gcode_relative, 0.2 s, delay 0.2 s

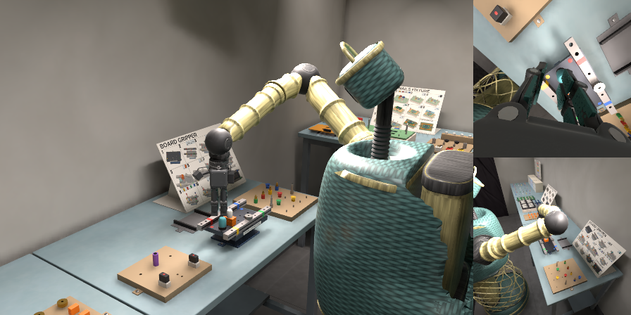R 549 25 133, 0 0 -100, 55 -84 0, 30. Base. Camera -265 1153 783, 52 -79 -32, -83 -55 0

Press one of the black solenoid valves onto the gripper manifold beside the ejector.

G91 G1 X-2.9 Y26.1 Z-6.6 A-0.4 B0.0 C7.9 S29.8
